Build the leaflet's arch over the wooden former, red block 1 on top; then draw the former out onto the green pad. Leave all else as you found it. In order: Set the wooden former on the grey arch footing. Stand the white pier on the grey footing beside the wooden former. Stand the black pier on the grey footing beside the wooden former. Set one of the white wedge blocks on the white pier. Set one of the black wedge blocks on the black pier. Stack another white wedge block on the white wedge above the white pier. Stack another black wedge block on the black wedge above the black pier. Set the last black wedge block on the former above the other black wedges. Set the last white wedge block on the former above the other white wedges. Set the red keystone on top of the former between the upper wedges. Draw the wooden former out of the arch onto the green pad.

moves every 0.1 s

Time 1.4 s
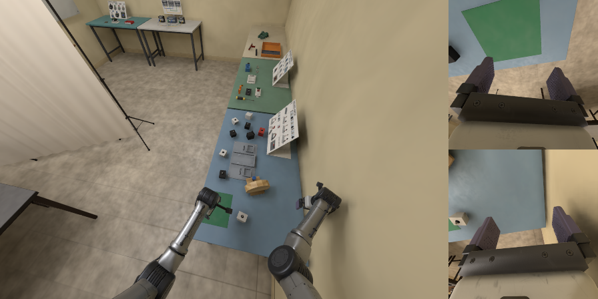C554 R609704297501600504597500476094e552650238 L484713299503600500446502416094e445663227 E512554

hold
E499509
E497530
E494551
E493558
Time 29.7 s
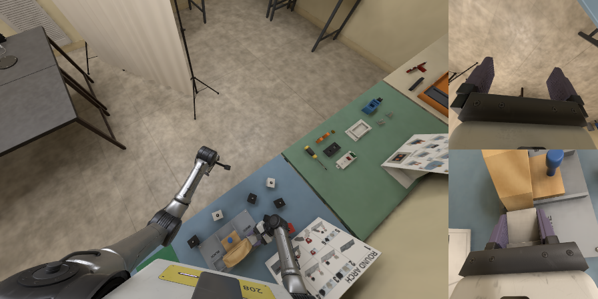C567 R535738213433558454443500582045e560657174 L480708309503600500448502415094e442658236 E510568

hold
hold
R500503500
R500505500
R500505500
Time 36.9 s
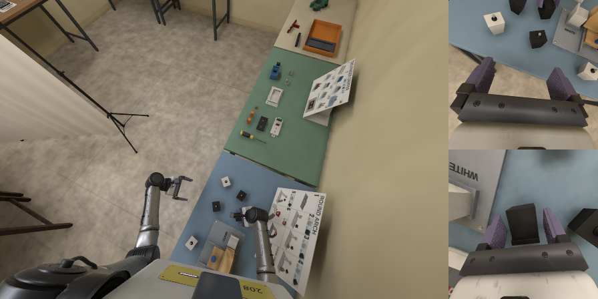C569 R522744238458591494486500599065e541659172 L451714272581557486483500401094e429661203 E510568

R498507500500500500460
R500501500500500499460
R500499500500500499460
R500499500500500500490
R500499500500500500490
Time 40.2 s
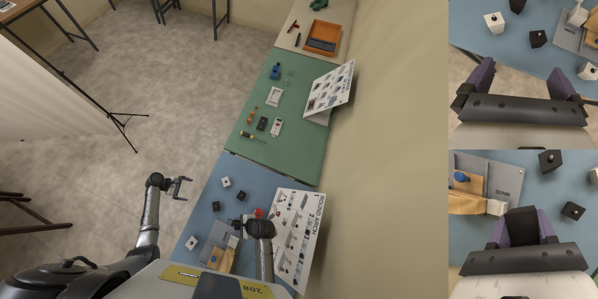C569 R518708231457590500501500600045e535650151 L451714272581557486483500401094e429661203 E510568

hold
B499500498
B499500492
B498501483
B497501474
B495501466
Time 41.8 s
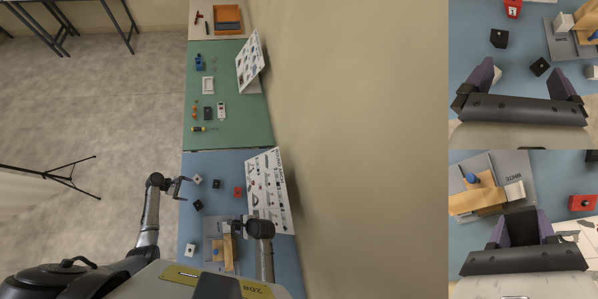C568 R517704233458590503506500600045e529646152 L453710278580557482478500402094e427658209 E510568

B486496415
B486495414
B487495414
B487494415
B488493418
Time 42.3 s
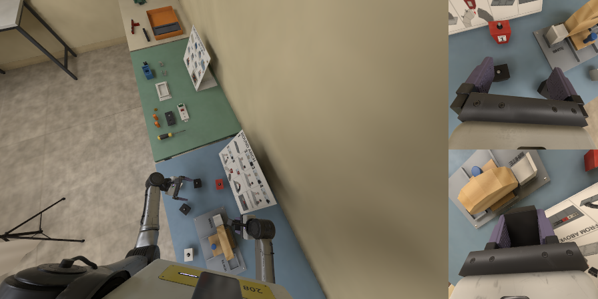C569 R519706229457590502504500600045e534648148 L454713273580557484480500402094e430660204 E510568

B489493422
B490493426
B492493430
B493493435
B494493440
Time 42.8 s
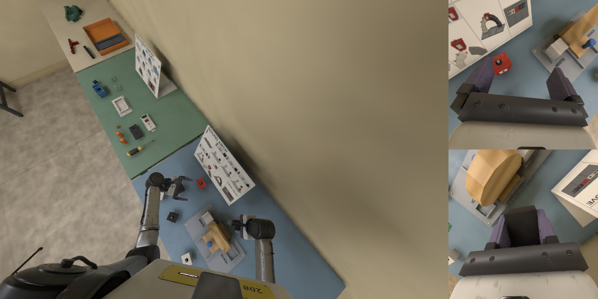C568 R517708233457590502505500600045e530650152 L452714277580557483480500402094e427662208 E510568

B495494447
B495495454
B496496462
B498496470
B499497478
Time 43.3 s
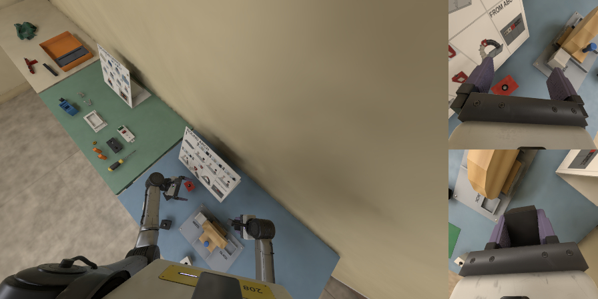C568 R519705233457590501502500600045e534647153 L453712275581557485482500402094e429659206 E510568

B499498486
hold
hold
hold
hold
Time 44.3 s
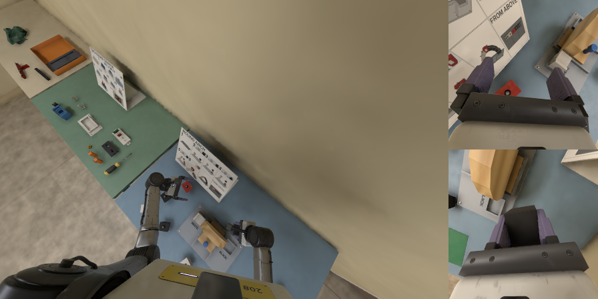C568 R515712226458590506515500599045e529646148 L451715277581557485482500402094e428662207 E510568

R494519464500519500500e498476467
R494519463500519499500e493475471
R493520464500519500500
R491521466500519500500e489478480
R491524468500519500500e495483485
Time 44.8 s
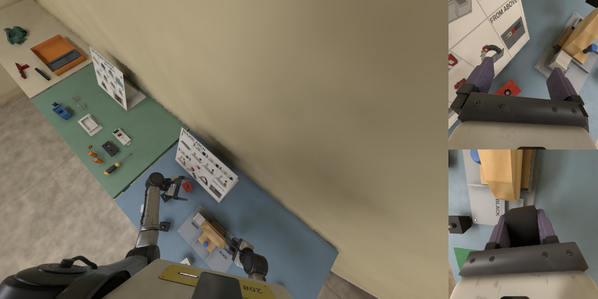C568 R512722210462591519545500589045e525633134 L451714277581557485482500402094e428662207 E510568

R489526471500518499500e493488491
R486527481500516500500e496497499
R485526492500512500500e501506505
R490519501500507500500e505509507
R494511503e505508506
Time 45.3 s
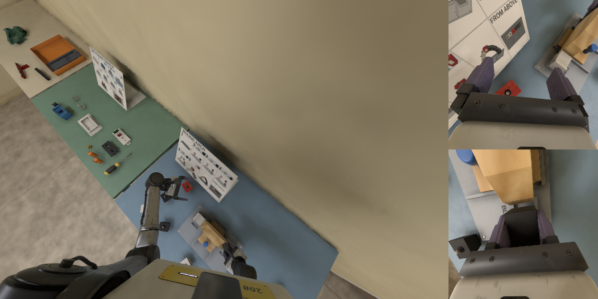C568 R505736202468591528566500575045e524633134 L451714277581557485482500402094e428662207 E510568

R497504502e503504503
hold
hold
R500504501
R500508502
R500510503
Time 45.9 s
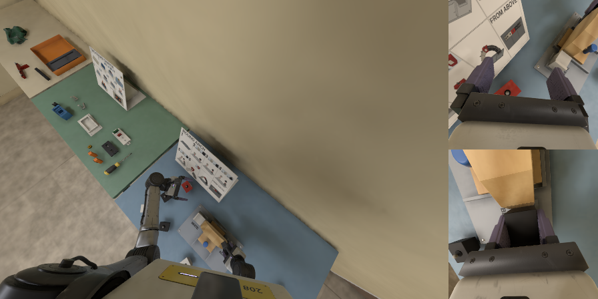C568 R505737202468591528566500575045e525635136 L451715277581557485482500402094e428662207 E510568

R500509502
R500507500
R500505500
R500504500
R500504500
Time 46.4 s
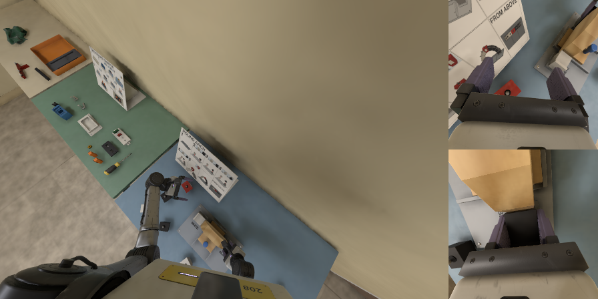C568 R505742203468591528566500575045e526637138 L451715277581557485482500402094e428662207 E510568

hold
hold
hold
R500503500
R499505500
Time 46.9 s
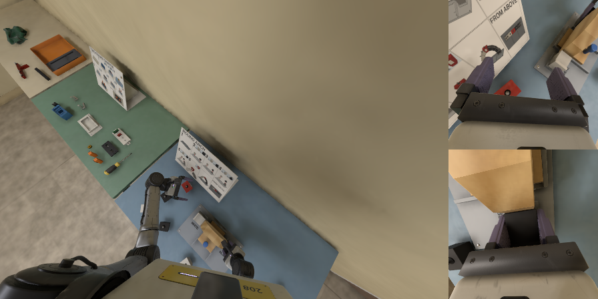C568 R505743203468591528566500575045e526638138 L451715277581557485482500402094e428662207 E510568

R500505500
R500503500500501500517
hold
hold
hold
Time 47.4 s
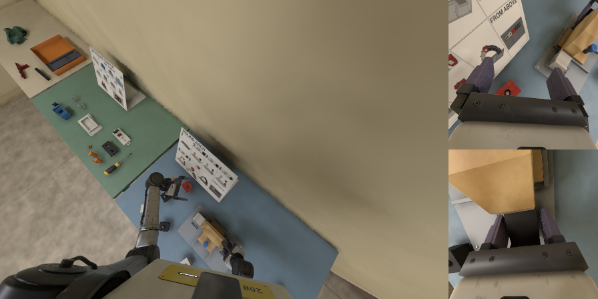C568 R505744203468591528566500575060e526639139 L451715277581557485482500402094e428662207 E510568

hold
hold
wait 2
R502492499500500500518 L496502500503503502486
R504483497 L492503499506506505500
R508471496501500501500 L489504499509508508500
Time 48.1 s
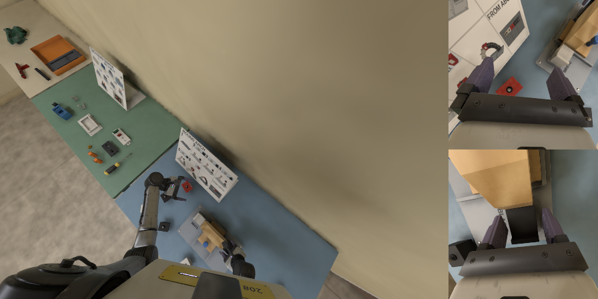C568 R506739202468591528566500575067e526637137 L449715276577562484476505403094e426662207 E510568

R511463500502500502500e511483478 L488505499511510509500
R515462516506500507500e527493483 L488506499512512510500
R515467534511501512500e541506494 L487505499512512510500
R516474547513502514500e548517507 L487505499511512509500
R515481551513502514500 L487505499510513509500
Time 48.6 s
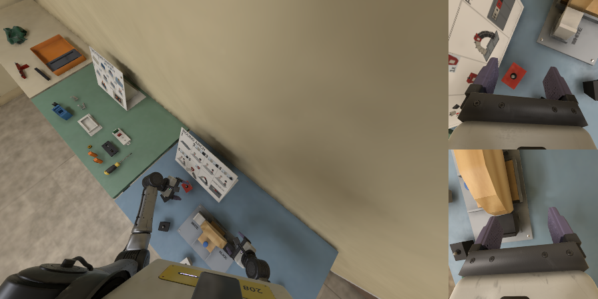C568 R513722216455579541568500574080e540635131 L442718276561577484454518413080e419660205 E510568

R514486553513502514500 L486505498510514509500
R514489554513502514500 L487503498510514508500
R514491553512501512500 L487503496509515508500
R514492553509501509500 L487504496509515508500
R514493553505502505500 L487504496509515508500
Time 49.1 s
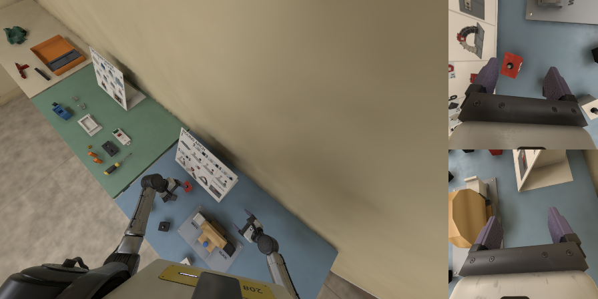C568 R521717244442559556570500572080e561648147 L435720274544588484430523432080e411658203 E510568

R513495553502502502500 L487503495508515507500
R513495551501502501500 L487502495507516507500
R514495549500502500500 L487503495506517507500
R513496542 L488503495506517507500
R510497535 L488502494505517507500
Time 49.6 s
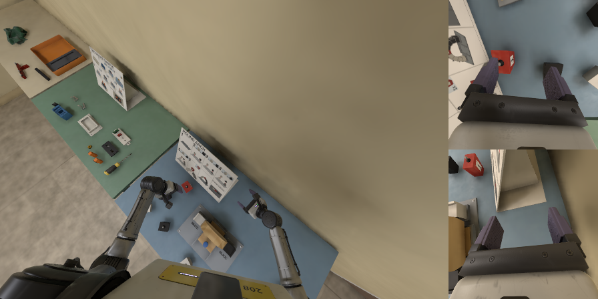C568 R528715269443558559572500570080e562657165 L429722272528595485411519459080e403655202 E510568

R507498523500501500500 L488502494505517507500
R504499514 L487502494504517507500
L488502493503517507500
R500500502 L488502494502518507500
L488502494502518507500
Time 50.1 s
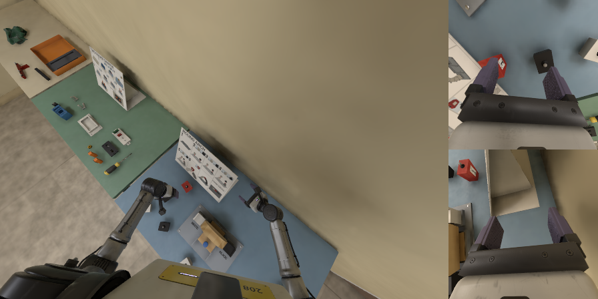C568 R529715274443558559572500569080e562659171 L422723269510598485401509491080e395651202 E510568

L488502494501518507500
L488502493500518507500
L488501494500518507500
L488501493499518506500
L488501493498517507500
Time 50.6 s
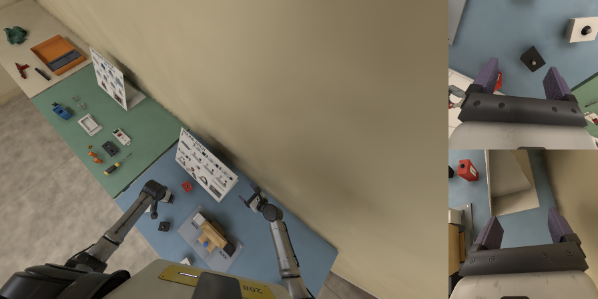C568 R529715274443558559572500569080e562659171 L417724265495599484402498521080e387648204 E510568

L488501494498517507500
L489501494498518507500
L488501493497518507500
L488501493496517508500
L488501494495517508500
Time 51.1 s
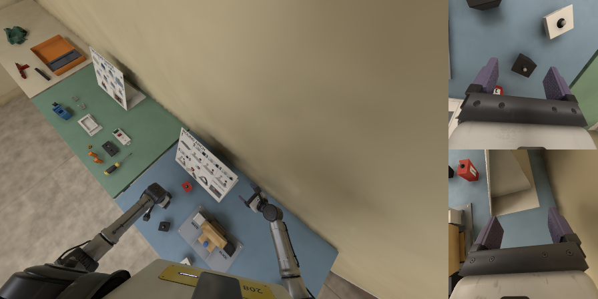C568 R529715274443558559572500569080e562659171 L410724262476596484415487551080e382644207 E510568

L488501494495517508500
L487501494495516508500
L488502493494516508500
L488502494494516508500
L488502494493516509500
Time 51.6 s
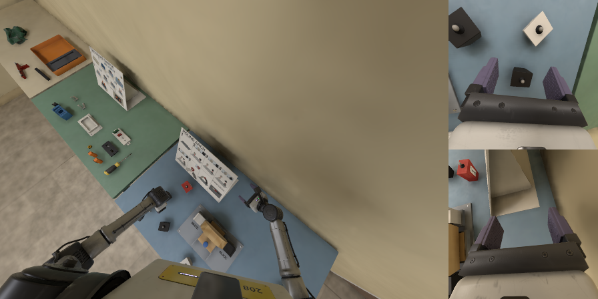C568 R529715274443558559572500569080e562659171 L403725258456589485439482577080e378642211 E510568

L488502494493515509500
L489502494493515509500
L489502495492515509500
L488502495492515510500
L488503496492514510500
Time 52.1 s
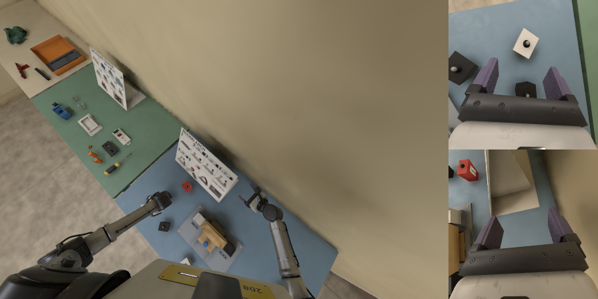C568 R529715274443558559572500569080e562659171 L397726256438577488465486593080e378642215 E510568

L489503496492514510500
L489504496491514510500
L489505496491513510500
L489506497492512510500
L490507498493511509500
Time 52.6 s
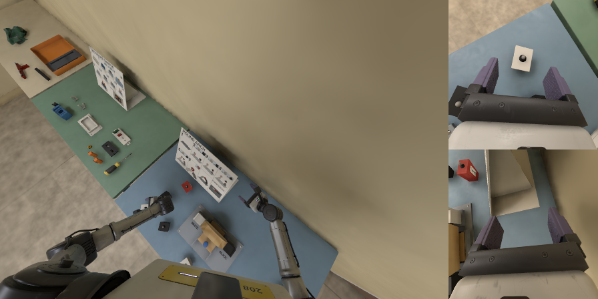C568 R529715274443558559572500569080e562659171 L391729254423563494490497599080e380644219 E510568

L492508499495508506500
L494508499
L497505499
L500502500500500500500
hold
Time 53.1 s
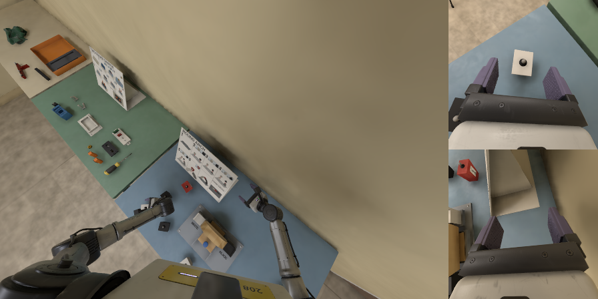C568 R529715274443558559572500569080e562659171 L389732254420560496495500600080e381645220 E510568

L500500500
L498502500500500500485
L491513500
L485526501500499500500
L482531501
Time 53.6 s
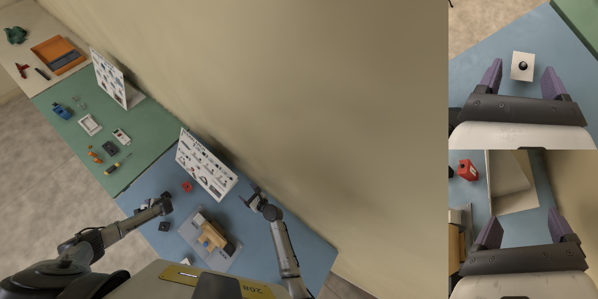C568 R529715274443558559572500569080e562659171 L384739254420560496494500600065e384646221 E510568

L484529500
L488522500
L493514499500500499460
L497506500500500499460
L499501500500500500460
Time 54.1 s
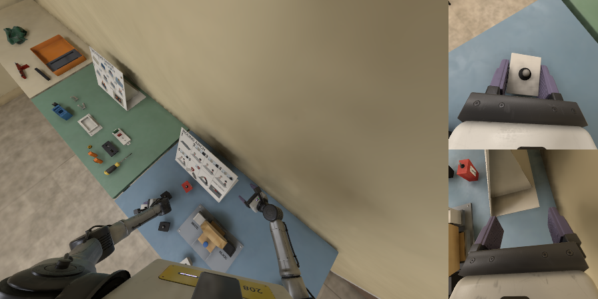C568 R529715274443558559572500569080e562659171 L380747254420560495494500600045e389650223 E510568

L500499500500500500460
L500499500500500500490
L500500500500500500490
L500500500500500500490
hold
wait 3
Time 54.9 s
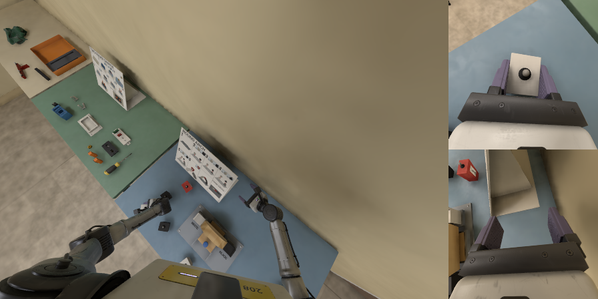C568 R529715274443558559572500569080e562659171 L380747254420560495494500600044e389650223 E510568

L500492500
L501484500500501499500
L508479500500503494500
L518478498500506489500
L526481497500508486500
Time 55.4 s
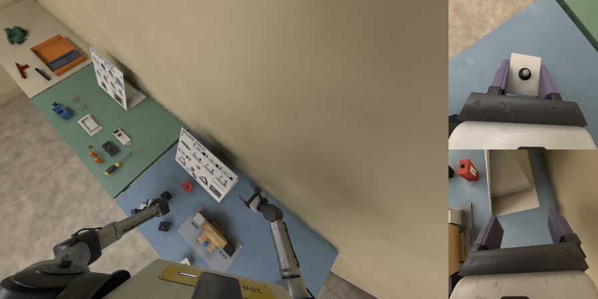C568 R529715274443557559572500569080e562659171 L384739254425567499499500600044e381644220 E510568

L530485496499509485500
L532489497499509484500
L533491497498509484500
L534492496498509484500
L534492496497509484500
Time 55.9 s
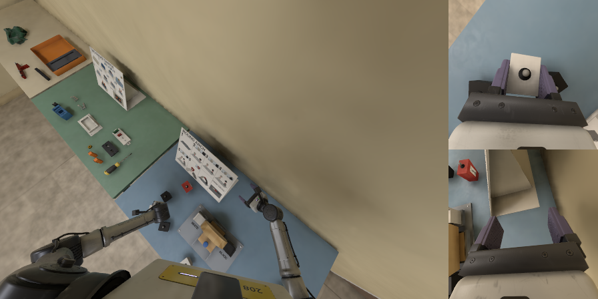C568 R529715274443558559572500569080e562659171 L401733252448585508515501599044e373638217 E510568

L534492496497509484500
L534492496496509485500
L535492495496509485500
L535493495496509485500
L534493495495509485500
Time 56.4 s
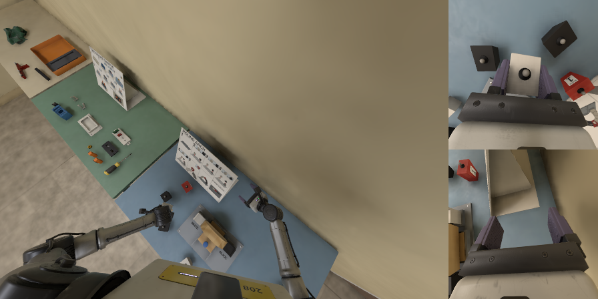C568 R529715274443558559572500569080e562659171 L419729249474596508532500595044e371636218 E510568

L534493495494509485500
L535493495494509485500
L535493494493509485500
L535494493493509485500
L535494494493509486500
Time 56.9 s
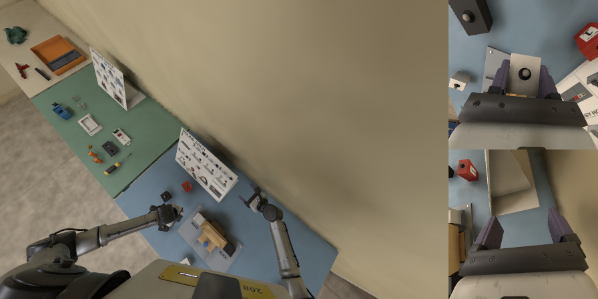C568 R529715274443558559572500569080e562659171 L437725246502600499547500588044e371636221 E510568

L535495493492509486500
L535495493491509486500
L535497492491509487500
L534500491491508488500
L530505491492507489500
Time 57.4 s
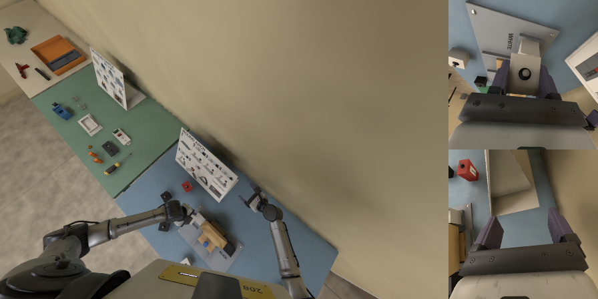C568 R529715274443558559572500569080e562659171 L454724243522596483560500580044e377641227 E510568

L525509491493506490500
L516510494495504494500
L508508496
L502505498
hold
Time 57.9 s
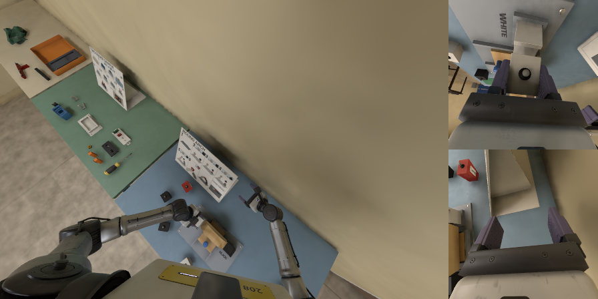C568 R529715274443558559572500569080e562659171 L463728239531591473566500575044e382644229 E510568

hold
hold
L502503500
L505506499
L506507498
L505507498
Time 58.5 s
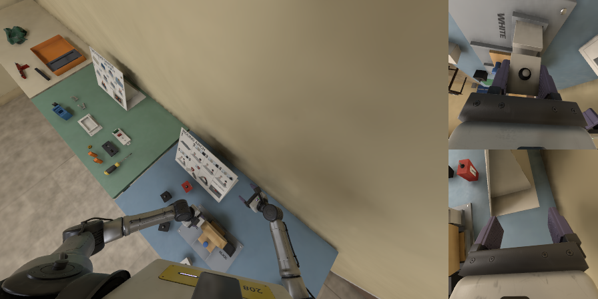C568 R529715274443558559572500569080e562659171 L465730239531591473566500576044e384646229 E510568

L502508498
L500508499
L500507500
L500506500
L500503500
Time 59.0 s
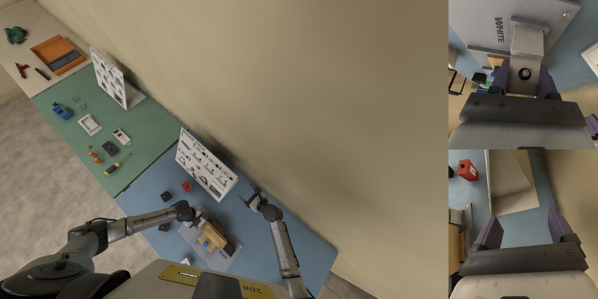C568 R529715274443558559572500569080e562659171 L465734238531591473566500576044e386647228 E510568

L500502500500500500517
hold
hold
hold
hold
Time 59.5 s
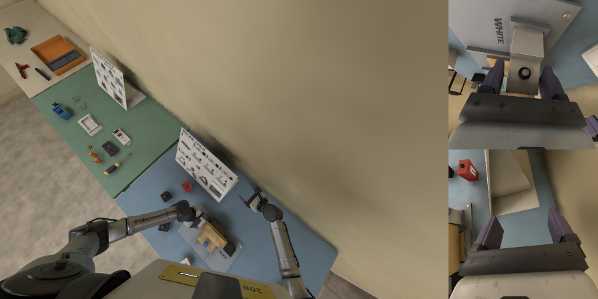C568 R529715274443558559572500569080e562659171 L465734238531591473566500576061e386647228 E510568

hold
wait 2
L498492502500500500518
L495483504
L491473506501499501500
L488467506502498503500
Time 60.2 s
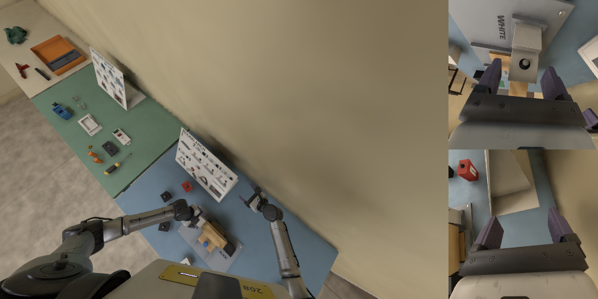C568 R529715274443558559572500569080e562659171 L463728240530592474565500576074e382645229 E510568

L486472504506495508500
L485481502509493512500
L483489499510493514500
L480493497511493514500
L478497495511492515500e497499479
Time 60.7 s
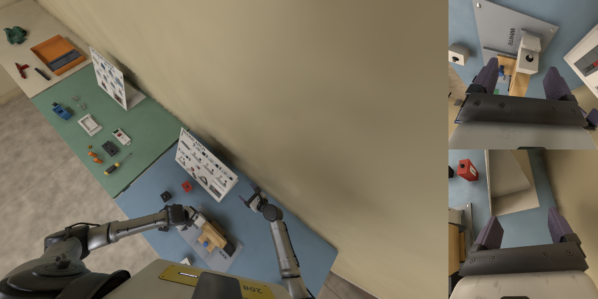C568 R529715274443558559572500569080e562659171 L454718240513599491557500582079e376640224 E510568

L479500493510492515500
L480503492509492515500
L480504492508493516500
L480505491508493516500
L480506491508493516500
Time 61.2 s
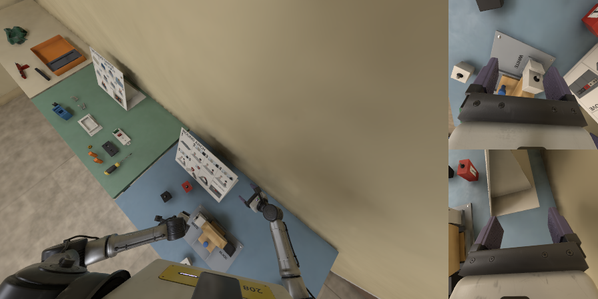C568 R529715274443558559572500569080e562659171 L443719236486599507544500590079e377642215 E510568

L480506491508492516500
L480506491507492517500
L480506491506493517500
L480507491506493517500
L481508491506492517500
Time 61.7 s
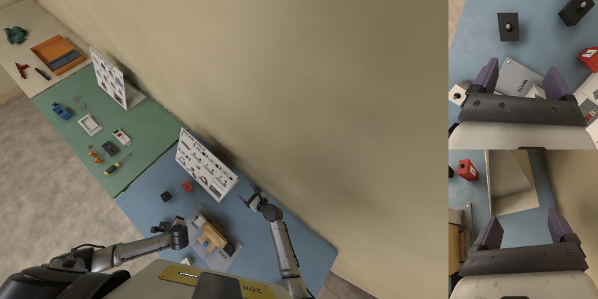C568 R529715274443558559572500569080e562659171 L433723232456588515532500595079e382645208 E510568

L482508492505492517500
L481508493504493517500
L481509494504493517500
L483511494503493516500
L486512496503494514500
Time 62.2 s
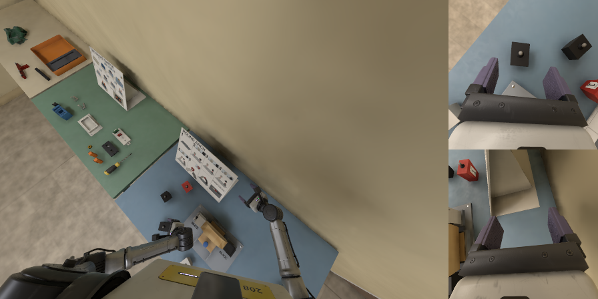C568 R529715274443558559572500569080e562659171 L423728228429570513518500598079e390649205 E510568

L489511499502496509500
L493509500
L496505501
L499502500500500500500
hold
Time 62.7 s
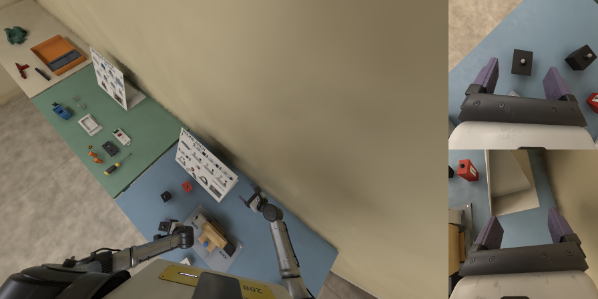C568 R529715274443558559572500569080e562659171 L419732228423563512515500599079e393651205 E510568

hold
L493514502499500500485
L485528503499499500500
L482533504
L484530503
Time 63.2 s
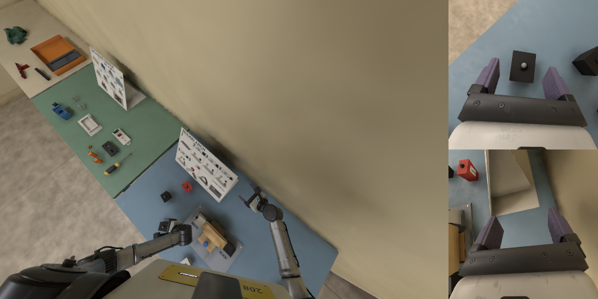C568 R529715274443558559572500569080e562659171 L415741228423563510514500599072e396653206 E510568

L488523502
L493514502500500500460
L497506501500500500460
L499501500500500499460
L499499500500500499460
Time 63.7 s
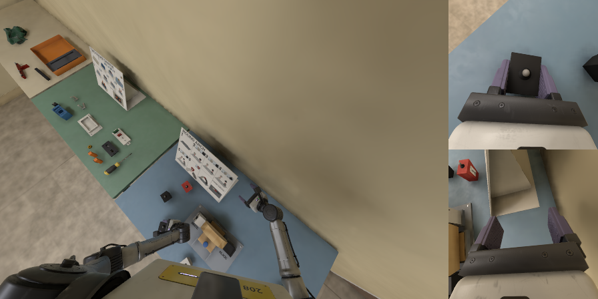C568 R529715274443558559572500569080e562659171 L411748229423563510514500599045e398654207 E510568

L499500500500500500490
L500500500500500500490
L501500500500500500490
hold
hold
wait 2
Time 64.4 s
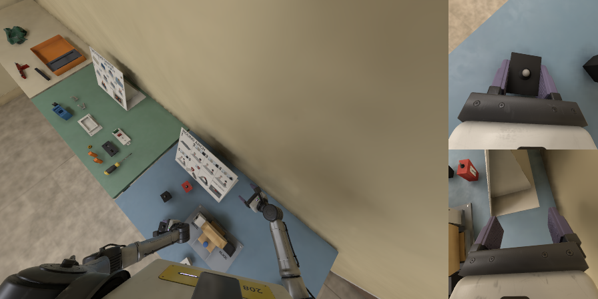C568 R529715274443558559572500569080e562659171 L411747229423563510514500599044e398654207 E510568

L500491500
L500482500
L500469499
L502460500501500500500
L508454500502499498500
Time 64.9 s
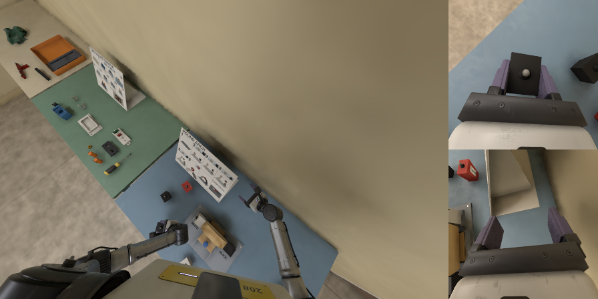C568 R529715274443558559572500569080e562659171 L412736229424564511514500599044e390650206 E510568

L515452501503498496500
L525455502504497493500
L533460503506496491500
L538464504508495489500e501501497
L540468505508494488500
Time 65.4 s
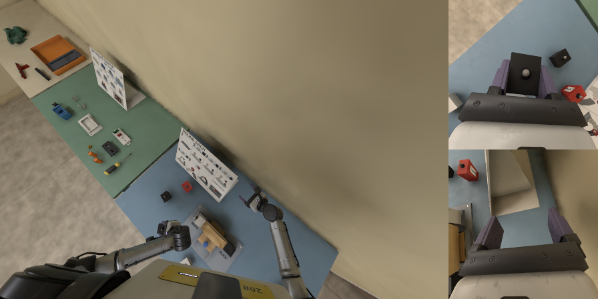C568 R529715274443558559572500569080e562659171 L425713230433573513507490599044e385646203 E510568

L540480507509493487500
L542492508510492487500
L541499509510491487500
L537500510510490487500
L532500511510489487500
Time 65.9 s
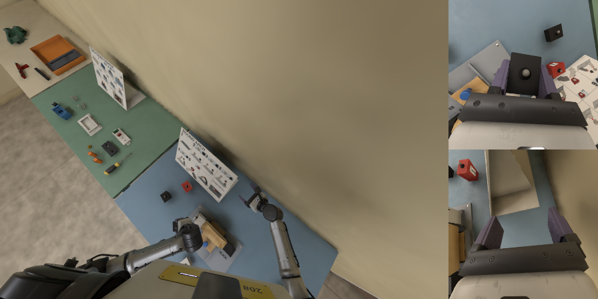C568 R529715274443558559572500569080e562659171 L446708234449584517488473596044e394651200 E510568

L529500511510489488500
L525501511509488490500
L521500511509487491500
L516495511509487491500
L512488510509486491500
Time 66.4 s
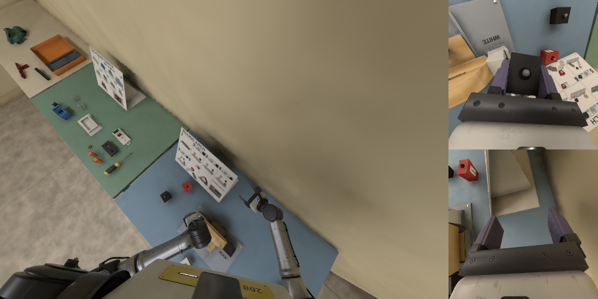C568 R529715274443558559572500569080e562659171 L458707240461589522461462584044e402654197 E510568

L508480508508485492500
L505473507508485493500
L501470507507486495500
L498472505506487496500
L498479504504490497500
